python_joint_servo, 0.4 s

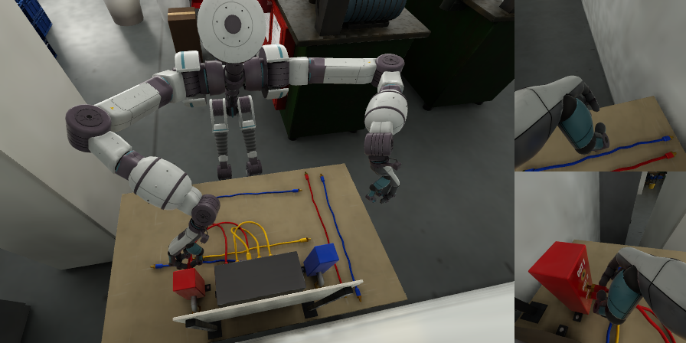R joints 142 40 -126 104 -115 84 -7, 820 -277 115, 50 8 -86, -7 -99 -14, 1, tips 23 41 133, 27 71 135, 9 56 78. L joints 146 76 -114 112 -110 79 -37, 731 474 201, 49 -36 -80, 0 -91 41, 16, tips 24 -32 134, 25 -84 135, 9 -55 93. Torso joints 390. Base. Camera 1073 -98 1069, -54 13 -83, 19 98 3
right.servo_j([2.473, 0.696, -2.200, 1.818, -2.006, 1.471, -0.129])
right.gripper.move(0.001)
right.move_thumb(0.023, 0.041, 0.133)
right.move_index(0.027, 0.071, 0.135)
right.move_middle(0.009, 0.056, 0.078)
left.servo_j([2.552, 1.320, -1.989, 1.954, -1.926, 1.381, -0.643])
left.gripper.move(0.016)
left.move_thumb(0.024, -0.032, 0.134)
left.move_index(0.025, -0.084, 0.135)
left.move_middle(0.009, -0.055, 0.093)
torso.move(0.390)
base.move(0.000, 0.000, 0.000)

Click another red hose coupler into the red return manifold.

right.servo_j([2.471, 0.692, -2.197, 1.807, -2.002, 1.470, -0.137])
right.gripper.move(0.000)
right.move_thumb(0.027, 0.060, 0.123)
right.move_index(0.031, 0.052, 0.125)
left.servo_j([2.552, 1.319, -1.989, 1.952, -1.925, 1.381, -0.643])
left.gripper.move(0.017)
left.move_middle(0.009, -0.054, 0.093)
